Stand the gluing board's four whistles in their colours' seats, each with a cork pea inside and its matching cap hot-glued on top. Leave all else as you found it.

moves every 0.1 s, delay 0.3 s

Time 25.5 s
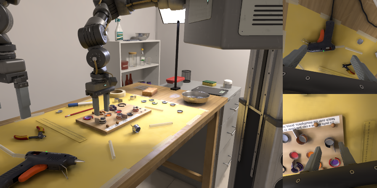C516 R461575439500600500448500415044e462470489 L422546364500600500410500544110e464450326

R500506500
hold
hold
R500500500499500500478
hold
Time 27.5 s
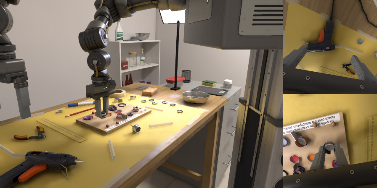C516 R461577441500600500438500421025e463472492 L422546364500600500410500544110e464450326

R506500521500541500500e510500521
R506500521500541500500e511501521
R506499521500541500500e512502520
R506500521500541500500
R506500521500541500500
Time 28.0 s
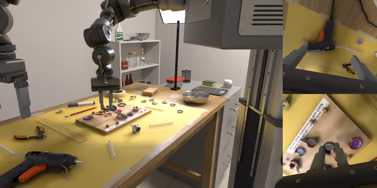C516 R464574451500600500403500475025e467472503 L422546364500600500410500544110e464450326

R506500521500542500500
R506500521500542500500
R506500521500542500500
R506500521500541500500e514499518
R506500521501541500500
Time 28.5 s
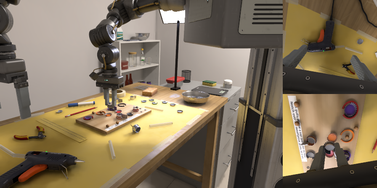C516 R466574462500600500411500545025e474474514 L422546364500600500410500544110e464450326

R505499521500541500500
R505499521500541500500
R506500521500542500500
R507500521500542500500
R506500521500542500500
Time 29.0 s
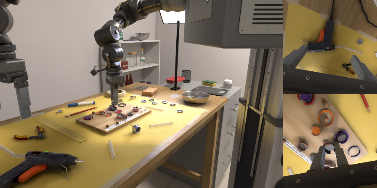C516 R469574472500600500462500593025e481474523 L422546364500600500410500544110e464450326

R505500521500541500500e516497515
R505500521500541500500
R506499520500540500500
R506499520500539500500
R505500518500536500500
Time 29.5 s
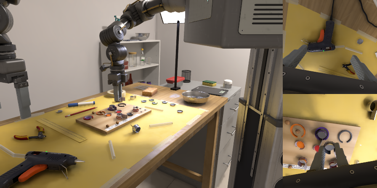C516 R471574483500600500533500594025e490474532 L422546364500600500410500544110e464450326

R504500514500528500500
R503500509500520500500
R501500505500511500500
hold
hold
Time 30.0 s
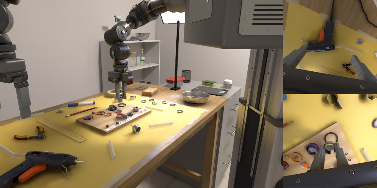C516 R474574492500600500582500557025e498474539 L423546365500600500410500544110e464450326

hold
R501504500
R500510500
R500517500
R500521500
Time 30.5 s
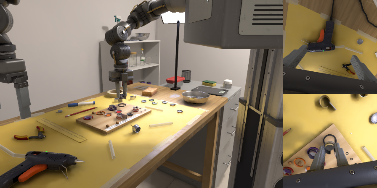C516 R474574493500600500587500549025e499474540 L422546364500600500410500544110e464450326

R500518501e496508495
R500512500
R500505500500500500500
R501502500500500500510
hold
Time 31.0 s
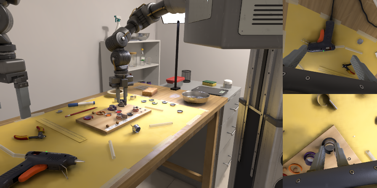C516 R474582494500600500587500549025e498478538 L422546365500600500410500544110e464450326

R500500500
hold
hold
hold
R500495499
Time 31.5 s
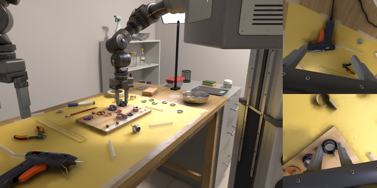C516 R474583494500600500587500549035e498478538 L422546364500600500410500544110e464450326

R500489499
R496480495
R491475488500501500497
R482480475500504500500
R474490464501506499500
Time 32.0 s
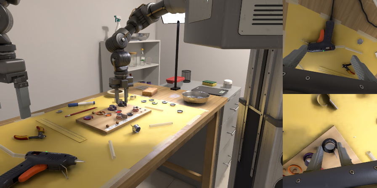C516 R474582494500600500587500549035e498478538 L422546364500600500410500544110e464450326

R468497458501506499497
R467499457500506500495e461502461
R471499461500505500500
R477499468500504500500
R484499478500503500500
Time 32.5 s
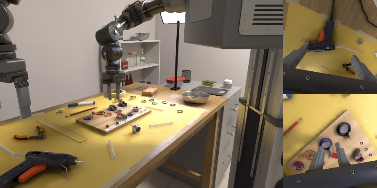C516 R464574480500600500590499543029e486476529 L423546364500600500410500544110e464450326

R490500487500502501500
R496500494
R499500498
hold
R500500500
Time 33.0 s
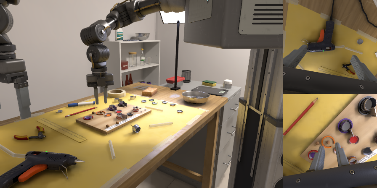C516 R454574466500600500593499537027e475477515 L422546364500600500410500544110e464450326

hold
R500502500500502500500
R500506500500504500500
R500513500500506500500
R500522500500506500500
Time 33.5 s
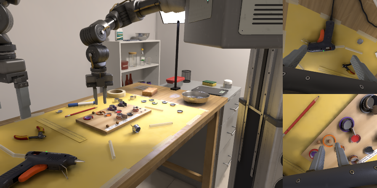C516 R454574465500600500593500537027e475477515 L422546364500600500410500544110e464450326

R500524499499505500500
R500520499
R500512500500501500500
hold
hold
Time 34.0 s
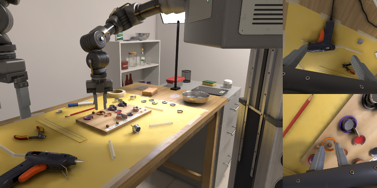C516 R454581465500600500596500529027e475482513 L422546364500600500410500544110e464450326

R500500500500500500483
hold
hold
hold
hold
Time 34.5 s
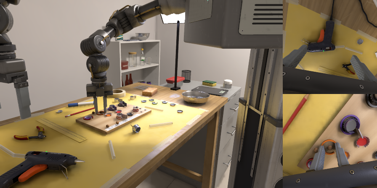C516 R454584465500600500596500528027e476484513 L422546364500600500410500544110e464450326

hold
hold
hold
R500494500
R501486501
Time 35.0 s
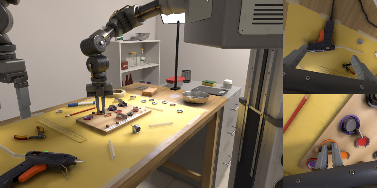C516 R454584465500600500596500528011e476484513 L422546364500600500410500544110e464450326

R505476507
R511471514
R520478525e517482527
R525490532
R522498528
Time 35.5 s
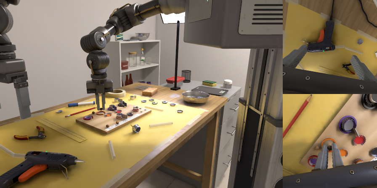C516 R454580466500600500596500528011e476481515 L422546364500600500410500544110e464450326

R514501519
R506500508
R502500502
hold
hold
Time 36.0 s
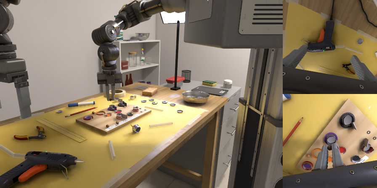C516 R463574479500600500596500528011e485476527 L423546365500600500410500544110e464450326

hold
R500506500
R500512499
R500516499
R501515500
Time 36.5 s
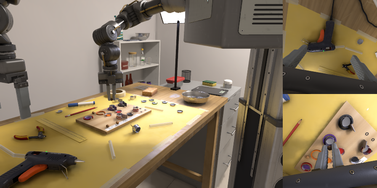C516 R464574479500600500596500528011e486476528 L422546364500600500410500544110e464450326

hold
R501503500500500500511
R500500500
hold
hold
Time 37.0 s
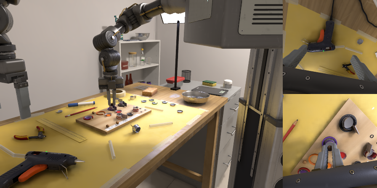C516 R464580479500600500596500528011e486480527 L422546364500600500410500544110e464450326

hold
hold
R500495499 L501505499500500500497
R499489497500497500503 L501511497500500500489
R493485491500489500500 L501522494500499500500
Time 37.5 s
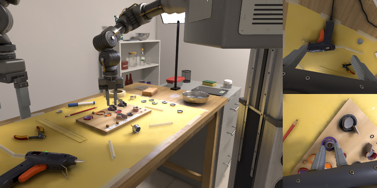C516 R464580479501600500596499528022e486480527 L422546364500600500410500544110e464450326

R487485484500480500506 L502532491500499500488
R481490477500471500500 L503543489500499500500
R479496472500464500505e475494472 L503548487500498500492
R477499470500461500500 L503546488
R477499470500461500504 L502539489500498500497
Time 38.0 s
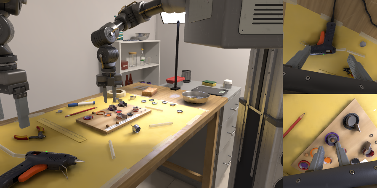C516 R462575476500600500591500541029e483477525 L423553363500600500410500543087e463456325

R477499470500462500500 L502527493
R478499471500462501504 L502517495
R479499473500465501500 L500508498
R482499477500470500500
R487500483500478500500
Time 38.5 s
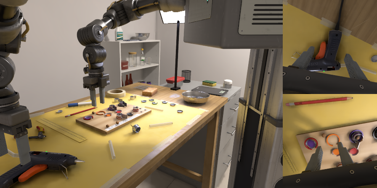C516 R451574461501600500548499588038e472475510 L424574357501600500409501541076e464470325

R492500490500486500500
R497500495499493500500e496496493
Re499495499
hold
hold
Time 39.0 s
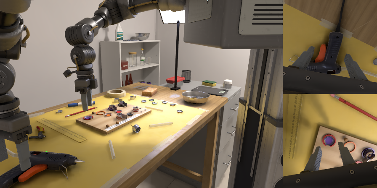C516 R443574451500600501504499600042e466474498 L424576357501600500409501540076e464472325

hold
R500504501
R500510501
R501519501501500501500
R501524501
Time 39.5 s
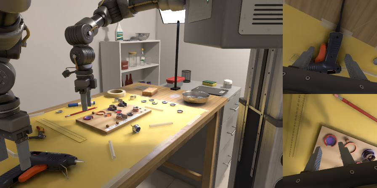C516 R443574450500600500502500600042e465473498 L424576357501600500409501540076e464472325

R501522501
R500515501
R500507500
hold
hold
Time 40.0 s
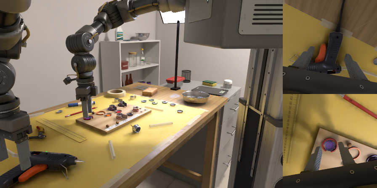C516 R443583451500600500502500600042e466479496 L424576357501600500409501540076e464472325

R501500500500500500484
hold
hold
hold
hold
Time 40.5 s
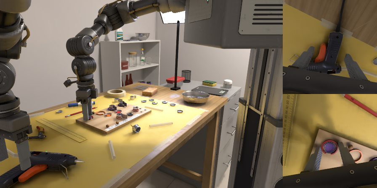C516 R443584451499600500502500600042e466480496 L424576357501600500409501540076e464472325

R500500500
hold
hold
R500494500 L501505500
R500486498 L501511501500500501500
